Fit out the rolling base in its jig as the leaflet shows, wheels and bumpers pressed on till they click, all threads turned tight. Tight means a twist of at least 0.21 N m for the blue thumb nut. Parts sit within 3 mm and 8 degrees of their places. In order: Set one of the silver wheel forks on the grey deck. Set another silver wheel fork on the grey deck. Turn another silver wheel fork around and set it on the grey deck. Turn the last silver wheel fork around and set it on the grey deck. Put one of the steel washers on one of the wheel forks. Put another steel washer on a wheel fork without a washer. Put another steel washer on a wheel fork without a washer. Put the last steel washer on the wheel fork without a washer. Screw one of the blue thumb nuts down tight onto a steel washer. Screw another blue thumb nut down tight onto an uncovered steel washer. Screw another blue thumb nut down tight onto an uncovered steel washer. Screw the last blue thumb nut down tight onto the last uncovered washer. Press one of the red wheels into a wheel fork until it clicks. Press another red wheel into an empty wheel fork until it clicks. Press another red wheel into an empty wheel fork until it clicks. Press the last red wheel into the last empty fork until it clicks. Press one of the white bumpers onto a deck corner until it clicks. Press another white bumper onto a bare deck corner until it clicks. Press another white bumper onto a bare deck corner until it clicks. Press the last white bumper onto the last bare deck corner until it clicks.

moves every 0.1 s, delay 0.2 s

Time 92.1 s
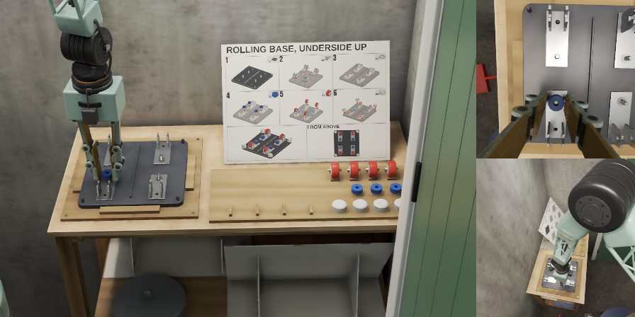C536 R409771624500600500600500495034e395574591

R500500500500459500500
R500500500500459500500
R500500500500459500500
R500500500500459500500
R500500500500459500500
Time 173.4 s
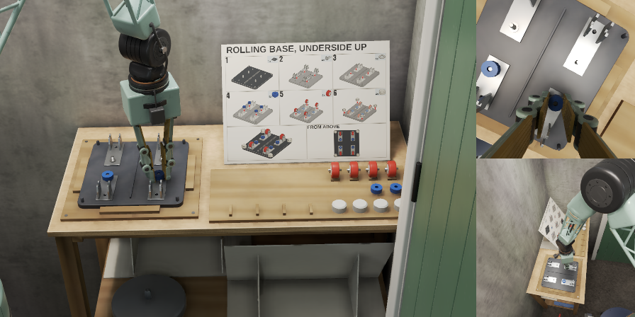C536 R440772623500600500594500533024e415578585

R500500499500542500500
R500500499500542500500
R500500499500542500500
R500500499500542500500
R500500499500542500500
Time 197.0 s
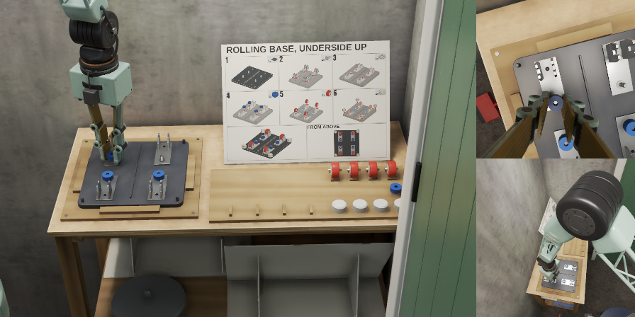C536 R410771644500600500589500454024e392579598

R500500500500541500500
R500500500500541500500
R500500500500541500500
R500500500500541500500
R500500500500541500500
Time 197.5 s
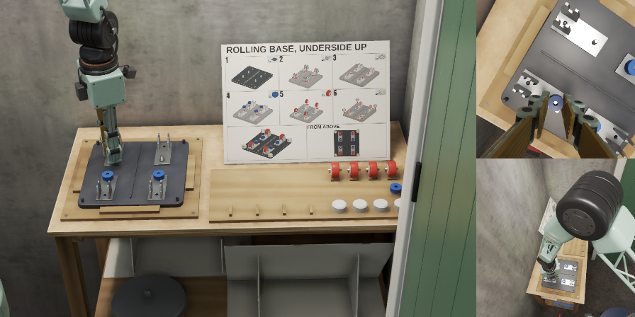C536 R410771644500600500533500406024e392579598

R500500500500541500500
R500500500500541500500
R500500500500541500500
R500500500500541500500
R500500500500541500500
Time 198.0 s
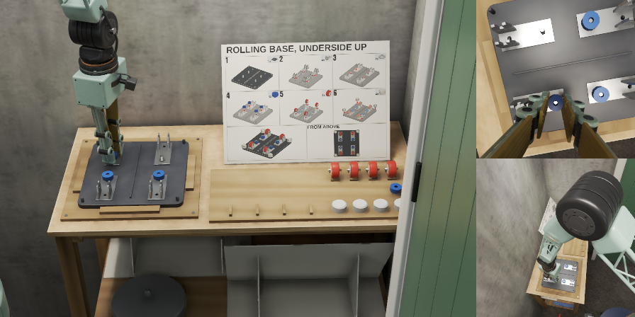C536 R410771644500600500460500408024e392579598

R500500500500541500500
R500500500500541500500
R500500500500541500500
R500500500500541500500
R500500500500541500500
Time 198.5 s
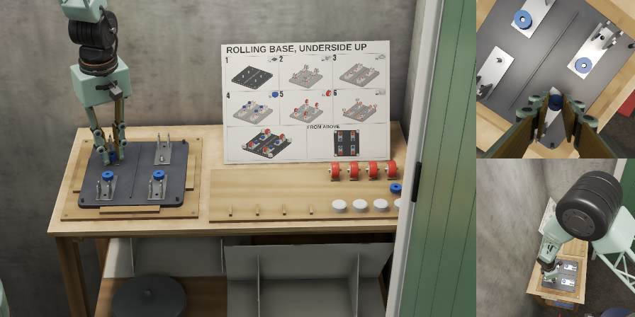C536 R410771644501600500408501461024e392579598

R500500500500536500500
R500500500500521500500
R500500500500507500500
hold
hold
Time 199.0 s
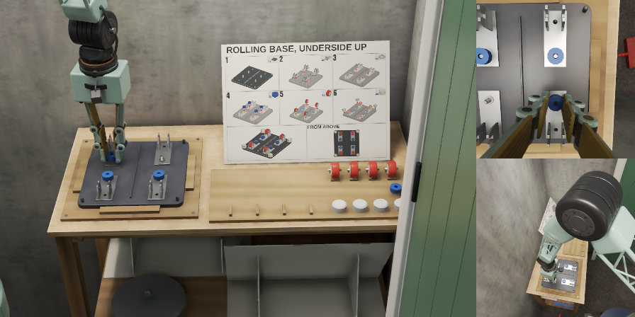C536 R410771644500600500401500516024e392579598

R500500500500500500510
hold
hold
hold
R500500500500495500500
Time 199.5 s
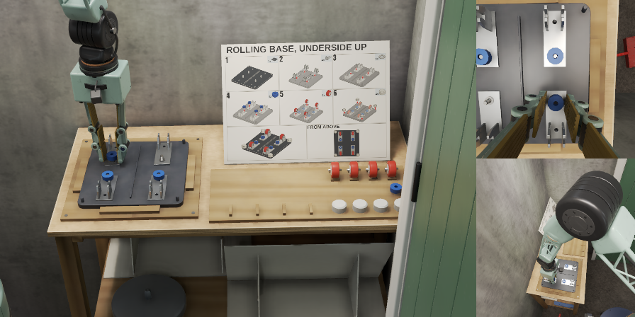C536 R410771644500600500401500517035e392580598

R500500500500480500500
R500500500500466500500
R500500500500459500500
R500500500500458500500
R500500500500459500500
